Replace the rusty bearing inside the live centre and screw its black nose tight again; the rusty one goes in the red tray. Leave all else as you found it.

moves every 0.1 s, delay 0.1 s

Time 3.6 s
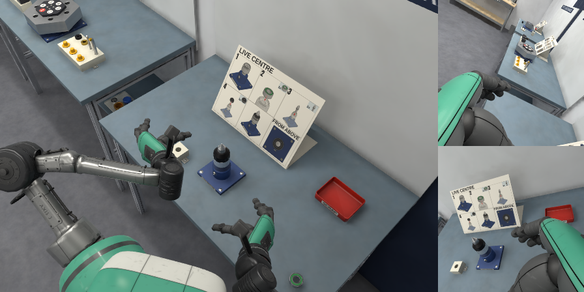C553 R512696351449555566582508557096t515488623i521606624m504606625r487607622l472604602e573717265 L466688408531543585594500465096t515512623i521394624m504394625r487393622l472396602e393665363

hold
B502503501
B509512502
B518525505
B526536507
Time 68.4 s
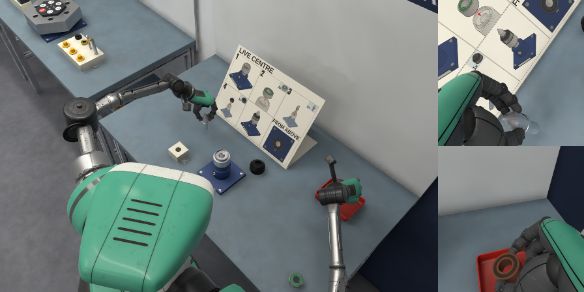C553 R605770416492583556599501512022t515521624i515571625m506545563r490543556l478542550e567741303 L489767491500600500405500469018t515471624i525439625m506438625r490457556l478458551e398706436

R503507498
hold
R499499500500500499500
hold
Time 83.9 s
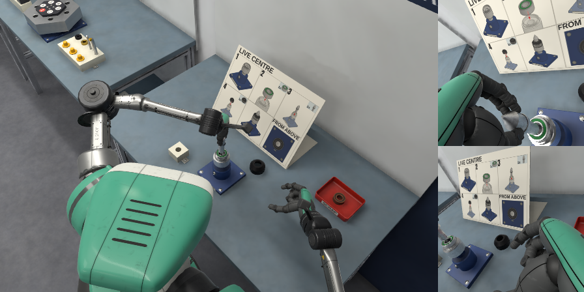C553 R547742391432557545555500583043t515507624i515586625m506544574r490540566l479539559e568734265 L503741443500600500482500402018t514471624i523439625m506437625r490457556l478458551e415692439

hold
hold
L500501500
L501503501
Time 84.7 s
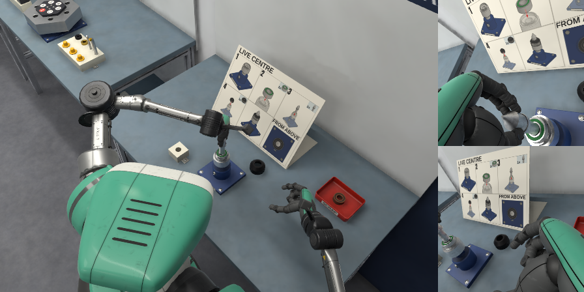C553 R547742391432557545555500583043t515507624i515586625m506544574r490540566l479539559e568734265 L504743443500600500481500402018t514471624i523439625m506437625r490457556l478458551e415693439

L500505500
L499505499
L499505499e500497499
L499505499e500497499
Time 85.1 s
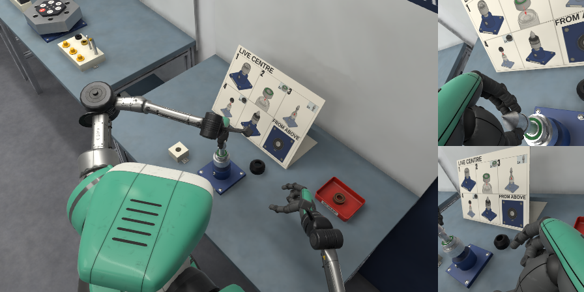C553 R547742391432557545555500583043t515507624i515586625m506544574r490540566l479539559e568734265 L503746443500600500481500402018t514471624i523439625m506437625r490457556l478458551e415693439

L500504499e501500500
L500504499
L500504500
L499505499
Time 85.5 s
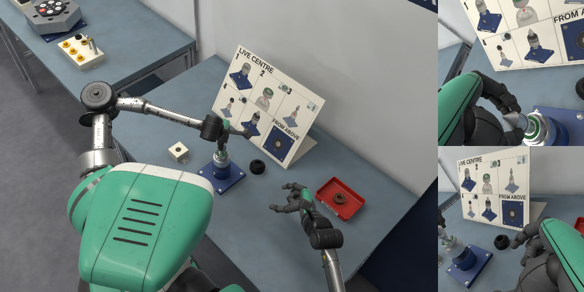C553 R547742391432557545555500583043t515507624i515586625m506544574r490540566l479539559e568734265 L503748443500600500481500402018t514471624i523439625m506437625r490457556l478458551e415694439

L499505499
L500505499
L500505500
L500505500
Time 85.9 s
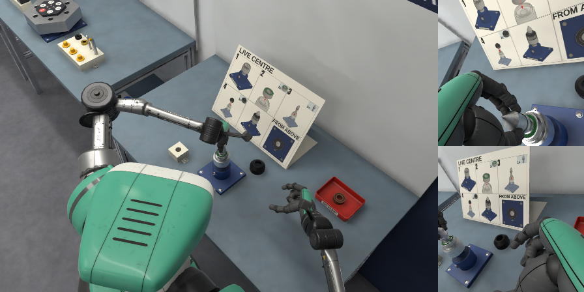C553 R547742391432557545555500583043t515507624i515586625m506544574r490540566l479539559e568734265 L503751443500600500481500402018t514471624i523439625m506437625r490457556l478458551e416694439

L499505499
L499505499
L500505499
L500505500
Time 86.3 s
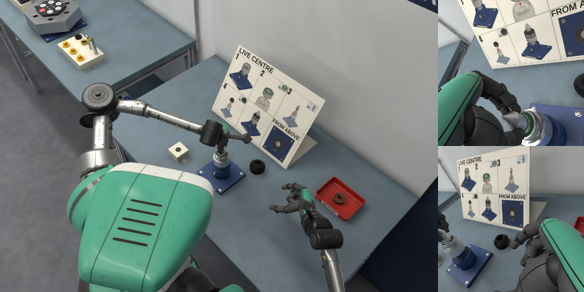C553 R547742391432557545555500583043t515507624i515586625m506544574r490540566l479539559e568734265 L503753443500600500481500402018t514471624i523439625m506437625r490457556l478458551e416695440

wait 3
Lt503482495i499509497m499509497
L500499500t501494499i500503499m500503499
L500495500t500501500i500499500m500499500
L500490500t500501500i499498500
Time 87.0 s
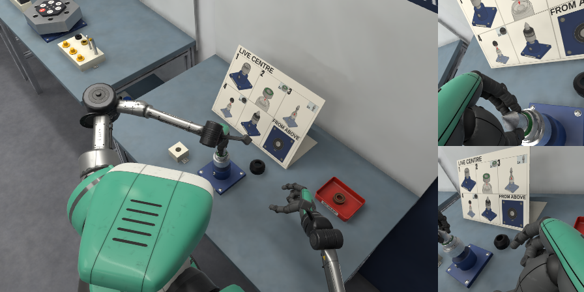C553 R547742391432557545555500583043t515507624i515586625m506544574r490540566l479539559e568734265 L503754443500600500481500402019t514472624i524438625m506437625r490457556l478458551e416696440

L503480500t500501500i499498500m500498500
L509472501t500502500i500498500m500498500
L523473504t500505500i500493500m500494500r500501501l500501501e521484499
L536482507t500510500i500488500m500489500r500501502l501502503
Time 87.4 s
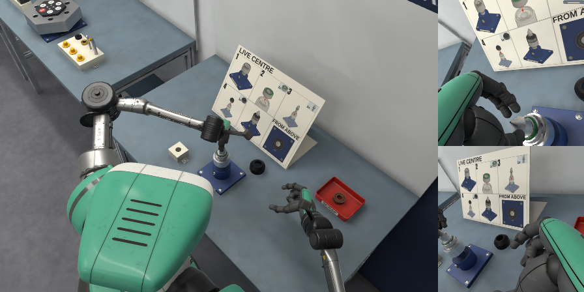C553 R547742391432557545555500583043t515507624i515586625m506544574r490540566l479539559e568734265 L506745443500600500481500402024t514474624i523436625m506435625r490457556l478458551e419692439

L546497509t501514500i500484500m500484500r500502506l500502505
L548513509t501517500i501483500m500482500r500501504
L544531509t501518500i501482500m500482500r500503504
L536544508t500518500i500482500m500482500r500502503l501500502e536513498
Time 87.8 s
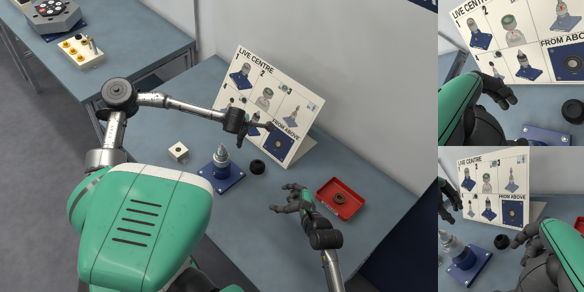C553 R547743391432557545555500583043t515507624i515586625m506544574r490540566l479539559e568734265 L524746447499600500481499402059t515490624i524417626m506416626r490459561l478461556e437691439

L529551506t500518499i500483499m500483499r500501503e532516497
L523551505t500513498m500486499l501500502
L515548503t500507499i500493499l500500502
L507544501i500496499m500496500r500499501
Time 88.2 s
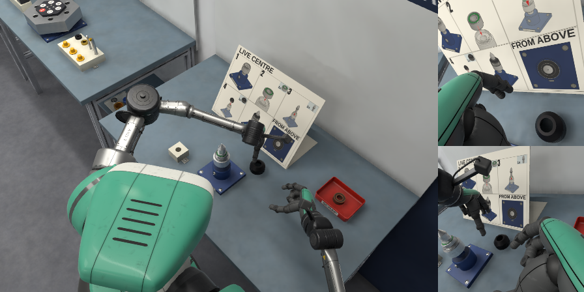C553 R547742391432557545555500583043t515507624i515586625m506544574r490540566l479539559e568734265 L536766449499600499481499402096t515510623i524397625m506396625r490461564l479461558e449699438

L502533500r500499501
L500521500r500499501l500500501
L499510500r500500501
hold
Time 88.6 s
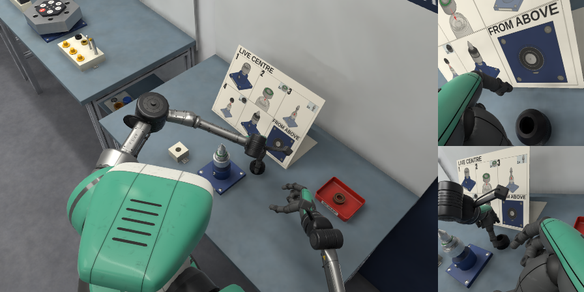C553 R547742391432557545555500583043t515507624i515586625m506544574r490540566l479539559e568734265 L537778449500600499481499402096t515512623i524398625m506393625r490460565l478461559e451703438

hold
L500500500
L500501500t500498501i500501500m500503500
L500507500t500492501i500506500m500509500
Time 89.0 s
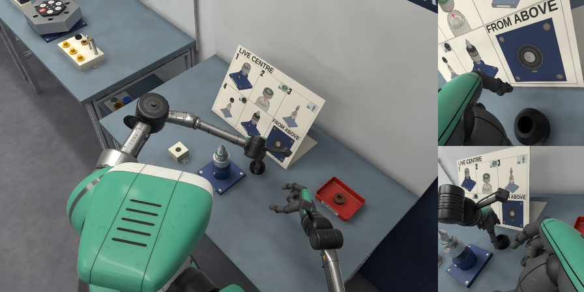C553 R547742391432557545555500583043t515507624i515586625m506544574r490540566l479539559e568734265 L537778449500600500481500402096t515512623i524399626m506394625r490460566l478461560e451704438

L500513500t500489501i500509499m500513500e504503499
L500522499t500488501m500513501e507506498
L500525499t500488500i500508499m500512500
L499523500501500500500t500488500i500511500m500512500
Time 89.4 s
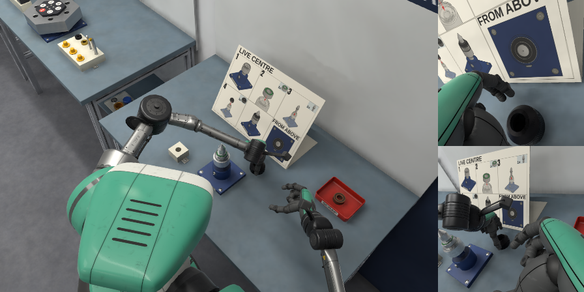C553 R547742391432557545555500583043t515507624i515586625m506544574r490540566l479539559e568734265 L537786449500600499482499402074t515498625i523409625m506409626r490460566l478461560e453706437

L500515500t500489500i500513501m500512500
Lt500489500i500512500m500512500
L500502500t500490500i500505500m500505500
Lt501495499m500503499
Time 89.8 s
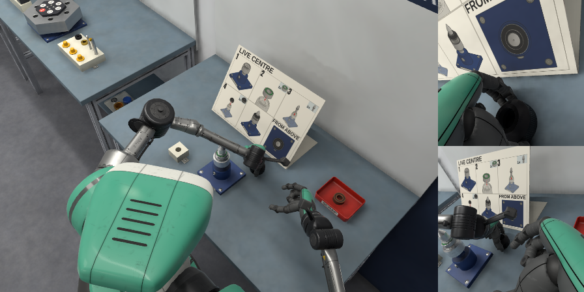C553 R547742391432557545555500583043t515507624i515586625m506544574r490540566l479539559e568734265 L537790449500600500481500402053t515488624i524420626m506421625r490460566l478461560e454708437

Lt502478496i499510498m500510497r500499498l501500498
Lt503463491i498518497m500518495r500500497
Lt503459488i498521496m500520494l501500497
Lt504457487i498523495m499522493r500500497
L500499500i498523495r500500497l501500497
L500494500r500500497
L500486500r500500497l500500498
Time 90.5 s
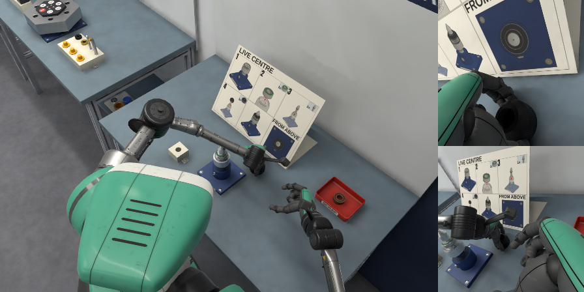C553 R547742391432557545555500583043t515507624i515586625m506544574r490540566l479539559e568734265 L537790449500600500481500402049t515486624i524422625m505422625r491460561l479461555e453708437

L500470499r500500497l500500498
L499456499t503459488i498522495m501520494l500500498e492479502
L495443498t503461489i498521496m501519495r499499498l500499498e485473503
L490439497499500500500t503462490i498520496e481473503
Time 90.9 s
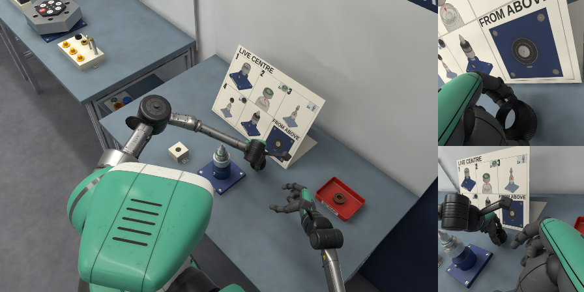C553 R547742391432557545555500583043t515507624i515586625m506544574r490540566l479539559e568734265 L536777449500600501481501402049t515487624i524422625m506422625r491460558l479461553e450701438

L482438496t503463490i497519496m500518495l500499499e475474503
L476441495t503465491r500499499l500499499e472475502
L471445494t502466491i498518496m500517495
L468450493t502467492i498518497r500498499l500499499
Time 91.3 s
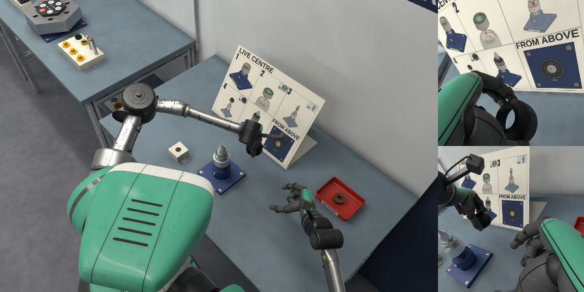C553 R547742391432557545555500583043t515507624i515586625m506544574r490540566l479539559e568734265 L529753447500600500481500402050t515487624i524422625m506422625r490459557l478459552e438691439

L463463493
L459476492
L457491492
L460502493e462506499
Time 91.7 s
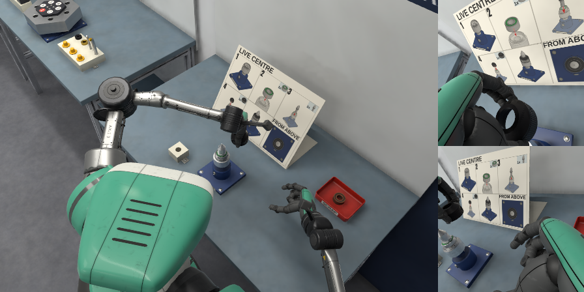C553 R547742391432557545555500583043t515507624i515586625m506544574r490540566l479539559e568734265 L514740444500600501481501402050t515487624i524422626m506422625r490457556l478458551e423690439

L471515495e473508499
L484524497e485508500
L494529499
L498527500
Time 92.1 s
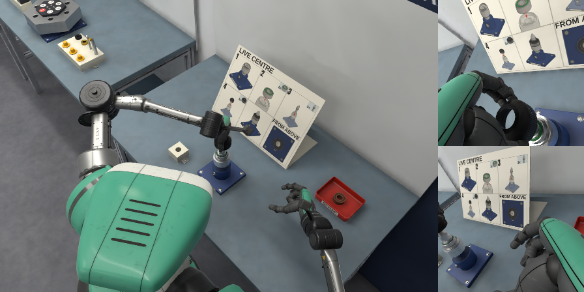C553 R547742391432557545555500583043t515507624i515586625m506544574r490540566l479539559e568734265 L503747443500600500481500402050t515487624i524422626m506422625r490457556l478458551e415694439

L500521500
L499514499
hold
L500501499
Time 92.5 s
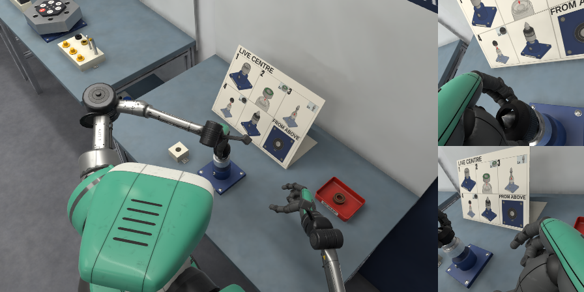C553 R547742391432557545555500583043t515507624i515586625m506544574r490540566l479539559e568734265 L503755442500600500481500402050t515487624i524422626m506422625r490457556l478458551e416696440

Lt504467492
hold
hold
hold
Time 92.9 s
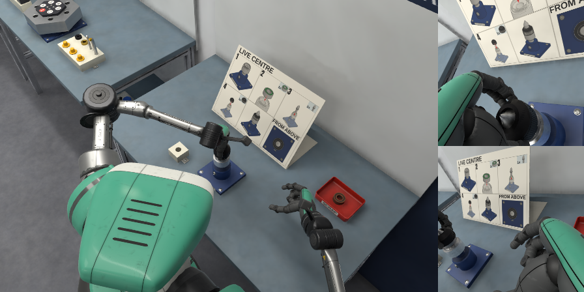C553 R547742391432557545555500583043t515507624i515586625m506544574r490540566l479539559e568734265 L503755442500600500481500402050t516487624i524422626m506422625r490457556l478458551e416696440

L500500500t502465491
L500502501
L500504501
L500504500
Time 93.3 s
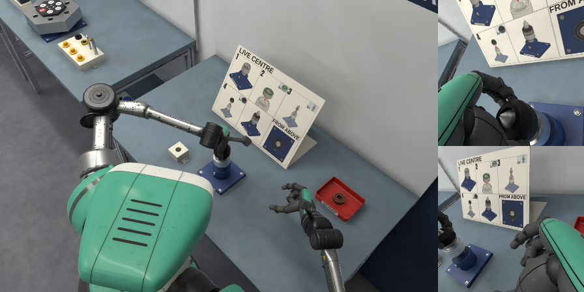C553 R547742391432557545555500583043t515507624i515586625m506544574r490540566l479539559e568734265 L503756443500600500481500402050t516487624i524422626m506422625r490457556l478458551e416696440

L500505500
L500506500
L500505500
L500505500
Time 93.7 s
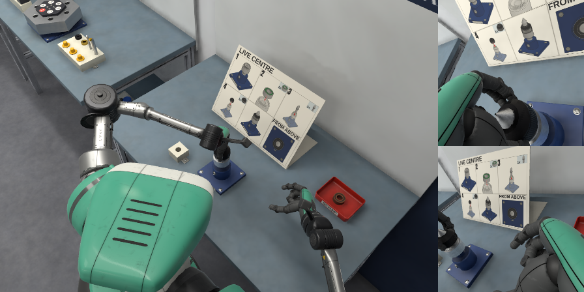C553 R547742391432557545555500583043t515507624i515586625m506544574r490540566l479539559e568734265 L503758443500600500481500402050t515487624i524422626m506422625r490457556l478458551e416697440

L500503500
hold
hold
L500500500500507500500
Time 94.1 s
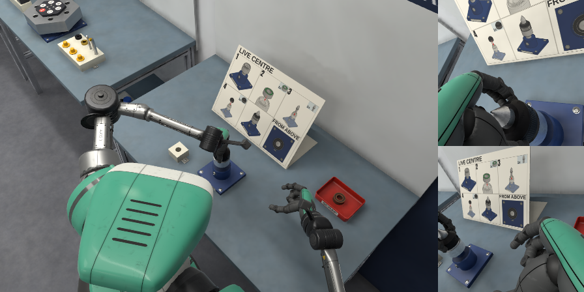C553 R547742391432557545555500583043t515507624i515586625m506544574r490540566l479539559e568734265 L503759443500600500481500402050t515487624i524422626m506422625r490457556l478458551e416698440

L500500500500515500500t504466492
L500500500500524500500
L500500500500532500500e470507493
L500500500499543500500
